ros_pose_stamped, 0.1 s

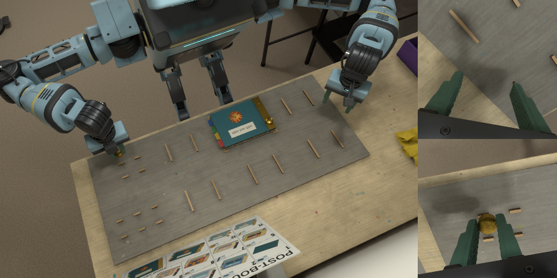R 347 -391 76, 0 0 -100, -5 100 0, 24. L 490 299 109, 0 0 -100, -81 -59 0, 64. Base. Camera 847 -250 954, -43 14 -89, 39 92 -4
right_pose: {position: {x: 0.3468, y: -0.3911, z: 0.0758}, orientation: {x: 0.024, y: -1.000, z: 0.002, w: 0.002}}
right_gripper: {position: 0.0239}
left_pose: {position: {x: 0.4898, y: 0.2990, z: 0.1088}, orientation: {x: -0.891, y: 0.454, z: -0.001, w: 0.001}}
left_gripper: {position: 0.0639}
base: {forward: 0.0000, left: 0.0000, turn_left: 0.000}

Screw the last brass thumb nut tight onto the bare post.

right_pose: {position: {x: 0.3589, y: -0.3311, z: 0.0757}, orientation: {x: 0.116, y: -0.993, z: 0.000, w: 0.001}}
right_gripper: {position: 0.0000}
left_pose: {position: {x: 0.4899, y: 0.2990, z: 0.1088}, orientation: {x: -0.891, y: 0.454, z: -0.001, w: 0.001}}
